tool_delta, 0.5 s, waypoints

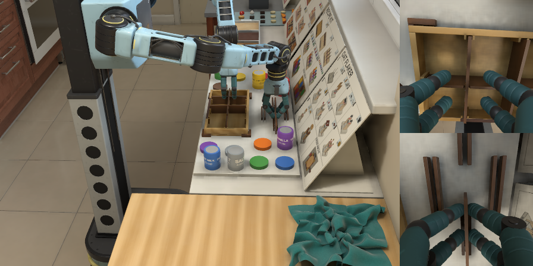R 216 867 1471, 0 100 0, 99 0 -10, 0, tips 19 -9 131, 19 8 132, -19 8 132, -19 -8 132. L 62 846 1592, 1 100 0, -6 0 -100, 37, tips 19 28 131, 19 -26 131, -19 -26 131, -19 26 131. Base. Camera 1673, -3 54 84, 100 5 0

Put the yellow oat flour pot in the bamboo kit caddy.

R494459470500500463499t500514492i500477486m500478486r500523486 L552435461500500412510t500504500i500494500m500494500r500506500 B500500500
